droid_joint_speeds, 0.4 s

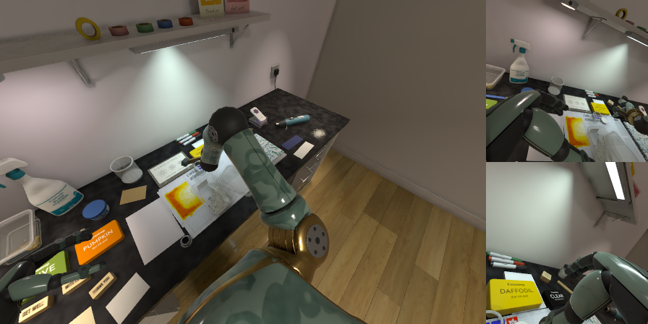R joints 127 13 -5 103 42 50 -5, 502 -363 912, 45 -25 -86, 45 -76 46, 70, tips 13 -2 105, 18 80 106, 3 81 105. L joints 142 63 56 133 101 27 -80, 353 45 1073, -11 -88 -46, -97 1 23, 78, tips 13 6 104, 18 -84 105, 3 -85 105. Torso joints 650. Camera 102 -60 1387, 38 -52 -76, -80 -60 0

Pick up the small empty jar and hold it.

[0.03, 0.53, 0.08, 0.01, -0.77, -0.19, 0.37, 0.33, 0.000, 0.013, 0.001, 0.000, -0.007, 0.001, 0.000, 0.000, 0.000, -1.21, -0.41, 0.53, -0.04, -2.43, 0.03, 1.92, 0.18, 0.000, -0.023, 0.004, 0.000, 0.013, 0.004, 0.000, 0.006, 0.001, 0.000]
